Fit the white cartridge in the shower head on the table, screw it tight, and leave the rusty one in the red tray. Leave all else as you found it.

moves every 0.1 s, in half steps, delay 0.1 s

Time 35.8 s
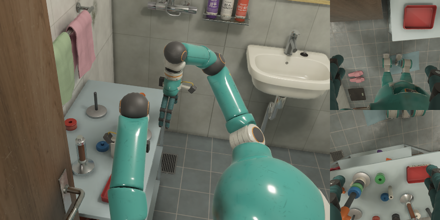C536 R519677487500600500472500404126t500425646i512574647m488574647e560654537 L491675410500600500529501596126t500575645i512426647m488426647e495652345

hold
R500496500 L500496500
R502486500e502488498 L502486500e504486500
R502474498e504474498 L502474498e506472498
R502462498e506460496 L502462498e508462499
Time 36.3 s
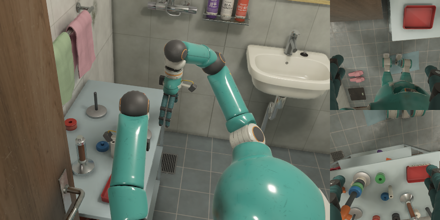C536 R519674487500600500472500404126t500425646i512574647m488574647e560653537 L491673410500600500529501596126t500575645i512426647m488426647e496651345

R500454500e506456494 L502454500e508458501
R500446500500500502500e505454492 L502444500500500502500e510454505
R500450500e504456494 L500450500e510454503
R502458500e504458494 L500458500e508458501
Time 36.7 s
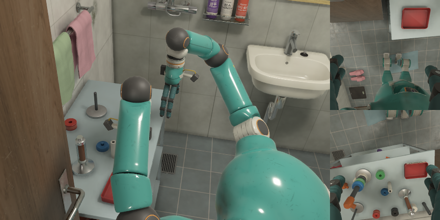C536 R519664486499600499472499404126t500425646i512574647m488574647e561644535 L492662410499600500529501596126t500575645i512426647m488426647e498642345

R500460500e506458494 L498460500e506460500
R500458500e504456494 L500458500e508458501
R500456500e504456494 L500458500e508458501
R500460500e504458496 L500460500e506460500
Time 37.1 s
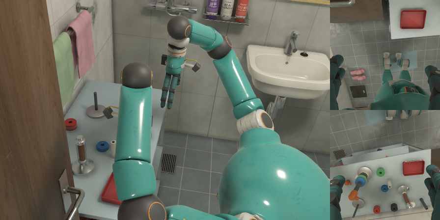C536 R519654486499600499472499404126t500425646i512574647m488574647e562634534 L492653410499600499529501596126t500575645i512426647m488426647e499633346

R500458500e506456494 L500456500e508458501
R500456500e506456494 L500456500e508456501
R502458500e504458496 L500460500e506460500
R500460500e504458496 L500460500e506460500
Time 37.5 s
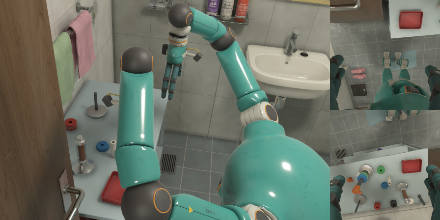C536 R519645486499600499472499404126t500425646i512574647m488574647e564625533 L492644410499600500529501596126t500575645i512426647m488426647e501623346

R500460500e504458496 L500458502e506458500
R500458500e504456496 L500456502e506456500
R498462500e504458496 L500462500e506458498
R496474502e506462498 L498474500e506464494
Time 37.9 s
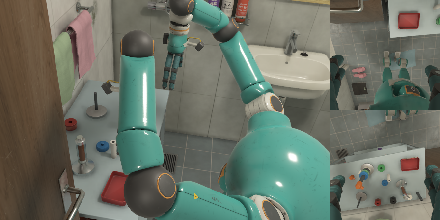C536 R519636486499600500472499404126t500425646i512574647m488574647e565616533 L492634410499600500529501596126t500575645i512426647m488426647e502614346

R496488502500500498500e502478500 L496490502500500498500e502480496
R496500502 L496500502
L496504500
hold
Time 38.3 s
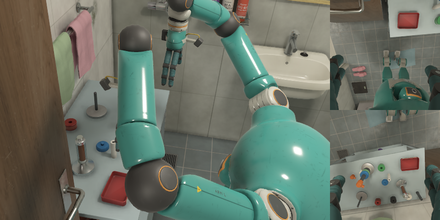C536 R518634487501600500472500404126t500425646i512574647m488574647e565611533 L491633410500600499529501596126t500575645i512426647m488426647e503609346

hold
hold
hold
hold
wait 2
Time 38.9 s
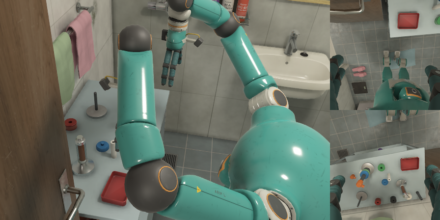C536 R519634487500600500472500404126t500425646i512574647m488574647e565611533 L491633410500600500529501596126t500575645i512426647m488426647e503609346

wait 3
B501497502
B502493504
B504489506
B505486507
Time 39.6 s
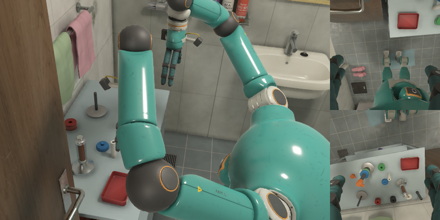C536 R518634487500600500472500404126t500425646i512574647m488574647e564611534 L491633411500600500528500596126t500575645i512426647m488426647e503609346

B507483509
B508479512
B509476514
B510473515
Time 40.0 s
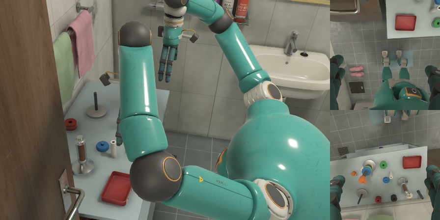C536 R515634493500600500475500403126t500425646i512574647m488574647e560611540 L490633416500600500525500597126t500575645i512426647m488426647e505609351

B511470516
B511468518
B512466519
B513464520
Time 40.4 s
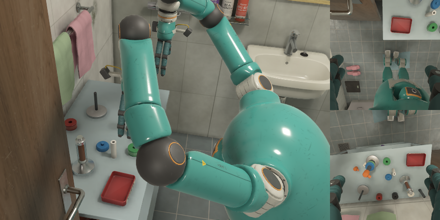C536 R510634503500600500480500402126t500425646i512574647m488574647e553611552 L489633425500600500520500598126t500575645i512426647m488426647e507609360

B514463521
B514462521
R500500500 B515462521
B515462521
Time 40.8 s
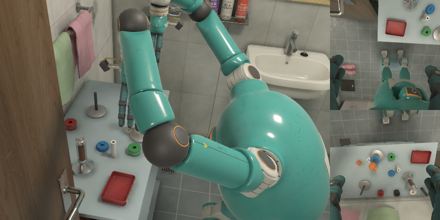C536 R504634515500600500486500401126t500425646i512574647m488574647e544611565 L488633435500600500514500599126t500575645i512426647m488426647e509609371

B514462522
B514462521
B514463521
B513465520
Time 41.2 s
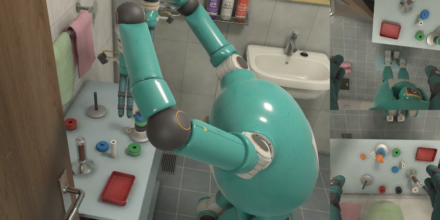C536 R496634526500600500493500400126t500425646i512574647m488574647e533611579 L485633445500600500508500600126t500575645i512426647m488426647e511609383

B512466519
B512468517
B511471516
B510474515
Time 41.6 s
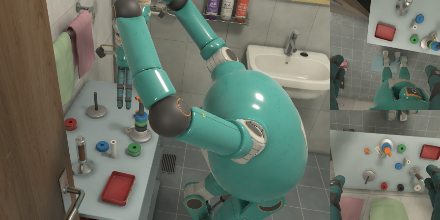C536 R489634535500600500498500400126t500425646i512574647m488574647e522611591 L482633454500600499502501600126t500575645i512426647m488426647e511609394

L500500498 B508476514
B507479512
B506483509
B505487507
